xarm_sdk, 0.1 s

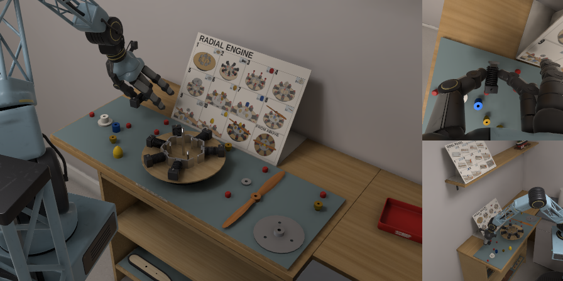R 759 99 995, 33 -17 -93, -12 -98 14, 20, tips 0 -23 175, 30 103 173, 0 20 178, -30 96 176. Base. Camera -525 -553 1844, 77 24 -59, 31 -95 1
arm.set_servo_cartesian([758.7, 99.3, 994.8, 171.5, -20.1, -3.8])
arm.set_gripper_position(112)
arm.move_thumb(0.0, -23.4, 175.3)
arm.move_index(30.3, 102.7, 173.1)
arm.move_middle(0.0, 20.0, 177.6)
arm.move_ring(-30.3, 95.9, 175.7)
base.move(0.0, 0.0, 0.0)

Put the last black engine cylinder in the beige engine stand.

arm.set_servo_cartesian([727.0, 62.5, 1012.6, 172.0, -20.0, 4.5])
arm.set_gripper_position(28)
arm.move_thumb(0.0, -10.3, 170.4)
arm.move_index(30.3, 100.7, 174.1)
arm.move_middle(0.0, 0.7, 169.8)
arm.move_ring(-30.3, 95.4, 176.0)
base.move(-0.1, 0.0, 0.0)
